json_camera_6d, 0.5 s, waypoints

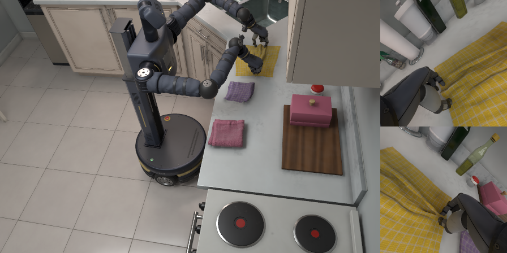R 362 -299 1852, 12 63 76, 97 10 -24, 0, tips 16 41 123, 18 56 124, 7 45 63, -11 43 56, -22 42 51. L 419 -484 1995, 11 63 77, -97 -11 22, 23, tips 15 -20 124, 15 -72 125, 7 -44 74, -10 -40 65, -22 -39 59. Base. Camera 2196, -11 -63 -77
{"right": {"position": [0.362, -0.299, 1.852], "rotation": [0.228, -0.767, 0.600, 0.966, 0.101, -0.239], "gripper": 0.000, "thumb": [0.016, 0.041, 0.123], "index": [0.018, 0.056, 0.124], "middle": [0.007, 0.045, 0.063], "ring": [-0.011, 0.043, 0.056], "little": [-0.022, 0.042, 0.051]}, "left": {"position": [0.419, -0.484, 1.995], "rotation": [-0.224, 0.770, -0.597, -0.969, -0.108, 0.224], "gripper": 0.023, "thumb": [0.015, -0.020, 0.124], "index": [0.015, -0.072, 0.125], "middle": [0.007, -0.044, 0.074], "ring": [-0.010, -0.040, 0.065], "little": [-0.022, -0.039, 0.059]}, "base": [0.000, 0.000, 0.000]}

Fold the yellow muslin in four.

{"right": {"position": [0.364, -0.296, 1.856], "rotation": [0.229, -0.766, 0.601, 0.966, 0.105, -0.235], "gripper": 0.000, "thumb": [0.017, 0.057, 0.116], "index": [0.019, 0.040, 0.117], "middle": [0.007, 0.045, 0.063], "ring": [-0.011, 0.043, 0.056], "little": [-0.022, 0.042, 0.051]}, "left": {"position": [0.421, -0.479, 2.001], "rotation": [-0.224, 0.770, -0.598, -0.969, -0.112, 0.219], "gripper": 0.003, "thumb": [0.016, -0.034, 0.122], "index": [0.017, -0.060, 0.123], "middle": [0.007, -0.044, 0.071], "ring": [-0.010, -0.040, 0.062], "little": [-0.021, -0.039, 0.056]}, "base": [0.000, 0.000, 0.000]}
